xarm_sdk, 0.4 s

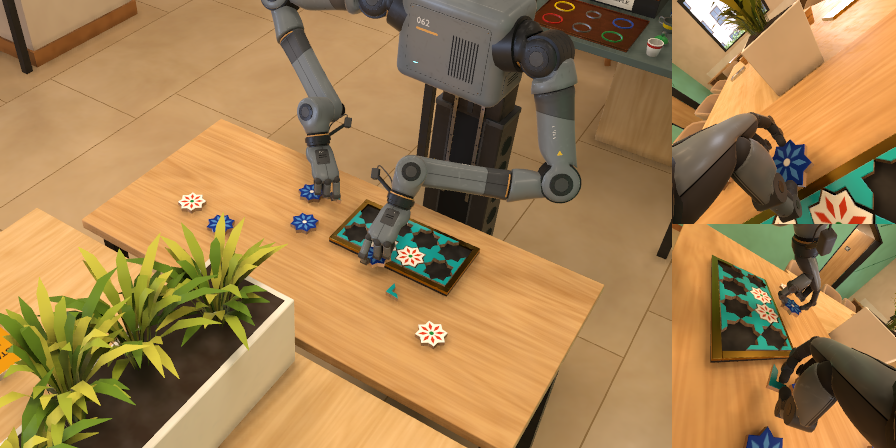R 362 -163 54, 1 -1 -100, 64 77 0, 0, tips 17 36 108, 25 56 110, 6 45 63, -14 43 56. L 469 65 59, 1 0 -100, -99 -11 -1, 32, tips 17 -13 112, 27 -79 112, 6 -44 66, -13 -42 58. Base. Camera 1612 747 1364, -60 -43 -67, -60 80 3
right.set_servo_cartesian([361.6, -162.9, 53.8, -179.7, 0.6, 140.0])
right.set_gripper_position(0)
right.move_thumb(17.0, 36.0, 107.9)
right.move_index(24.7, 55.7, 109.5)
right.move_middle(5.6, 44.7, 63.1)
right.move_ring(-13.6, 43.0, 56.3)
left.set_servo_cartesian([469.3, 65.4, 58.6, -179.2, -0.1, -83.5])
left.set_gripper_position(287)
left.move_thumb(16.7, -13.0, 111.7)
left.move_index(26.9, -79.5, 112.4)
left.move_middle(5.6, -44.3, 65.9)
left.move_ring(-13.5, -42.3, 58.3)
base.move(0.0, 0.0, 0.0)

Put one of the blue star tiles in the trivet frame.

right.set_servo_cartesian([342.6, -127.7, 53.4, -179.8, 0.7, 153.8])
right.set_gripper_position(5)
right.move_thumb(18.7, 45.6, 103.4)
right.move_index(23.7, 46.6, 104.1)
right.move_middle(5.6, 44.8, 63.0)
right.move_ring(-13.5, 43.1, 56.2)
left.set_servo_cartesian([414.1, 151.2, 53.7, -179.3, 0.0, -93.9])
left.set_gripper_position(155)
left.move_thumb(17.9, -22.9, 109.6)
left.move_index(25.9, -69.5, 109.4)
left.move_middle(5.6, -45.3, 63.9)
left.move_ring(-13.5, -43.3, 56.3)
base.move(-0.1, 0.0, 0.0)
